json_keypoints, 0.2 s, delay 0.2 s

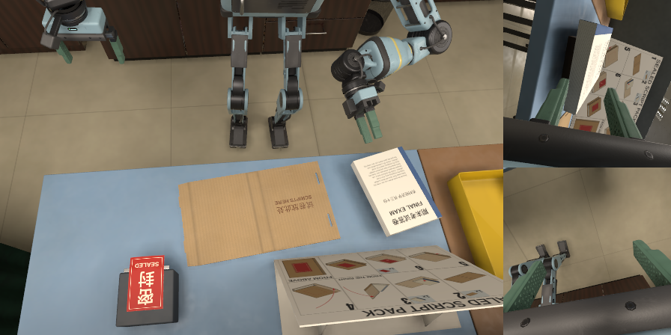R 406 -447 243, 0 0 -100, 0 -100 0, 110. L 523 247 72, 92 28 -28, 27 8 96, 46. Base. Camera 983 -119 882, -42 4 -91, 2 100 3
{"right": {"points": [406.3, -446.8, 363.4, 406.3, -381.8, 243.4, 406.4, -511.8, 243.4]}, "left": {"points": [412.6, 213.7, 105.7, 531.5, 250.1, 103.1, 513.6, 244.8, 40.0]}, "base": [0.0, 0.0, 0.000]}

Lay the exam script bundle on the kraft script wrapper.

{"right": {"points": [406.5, -446.8, 363.4, 406.5, -381.8, 243.4, 406.6, -511.8, 243.4]}, "left": {"points": [448.8, 225.7, 78.7, 567.8, 261.8, 75.9, 549.7, 256.6, 12.9]}, "base": [0.3, 0.0, 0.000]}
